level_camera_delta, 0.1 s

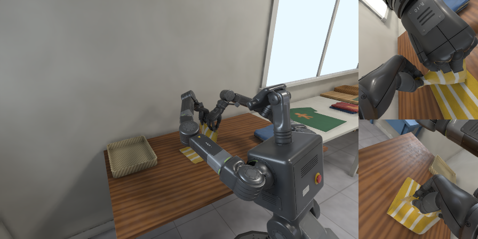R 193 535 1000, 0 100 0, -85 0 -52, 0, tips 16 37 124, 21 52 126, 2 50 126, -12 45 121, -28 49 109. L 136 530 1093, 0 100 0, -85 0 -53, 0, tips 14 -38 125, 22 -53 127, 3 -51 127, -13 -47 121, -28 -49 110. Base. Camera 701, -2 41 91, 100 5 0

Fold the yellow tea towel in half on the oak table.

R501497501t505541476i496472485m503487492r501497498l500500500 L501497501501500500500t507453472i496529485m503517491r500500500l500500500 B500500500
